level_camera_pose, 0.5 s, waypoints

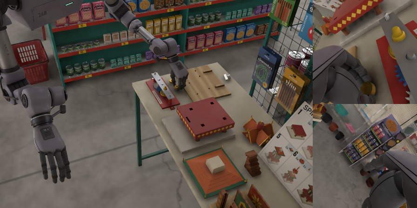R -300 797 583, -5 94 -33, 61 -23 -76, 96, tips 15 -12 123, 26 105 124, 5 106 125, -16 106 122, -40 102 103. L 124 1046 1300, 0 100 0, -61 -1 80, 20, tips 15 -28 124, 22 -64 125, 5 -63 126, -11 -40 63, -27 -38 57. Base. Camera 1065, 1 67 74, 100 -1 0
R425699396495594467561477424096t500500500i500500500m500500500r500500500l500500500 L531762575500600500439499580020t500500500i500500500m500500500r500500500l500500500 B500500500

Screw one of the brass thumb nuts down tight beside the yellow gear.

L530753571500600500421499562005t501488497i500505499m500506497r500500495l500499496
